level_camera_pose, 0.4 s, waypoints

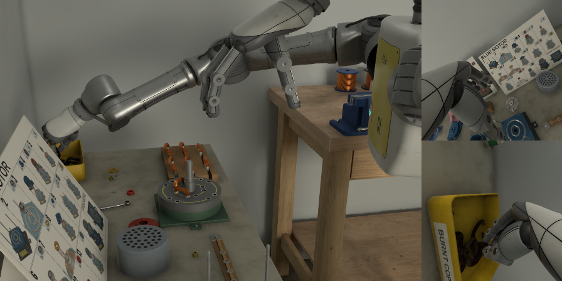R -430 503 1268, -39 74 55, -73 11 -67, 5, tips 17 39 134, 26 59 136, 7 60 135, -11 47 60. L 59 191 669, 0 100 0, 97 0 24, 104, tips 9 10 133, 25 -112 135, 6 -113 135, -11 -113 131. Base. Camera 566, 0 35 94, 100 0 0
R392626567461574555427511433005t500500500i500500500m500500500r500500500 L515548417500600500597500524104t500500500i500500500m500500500r500500500 B500500500

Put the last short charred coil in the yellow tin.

R392626567461574555427510433008t500498500i500502500m500502500
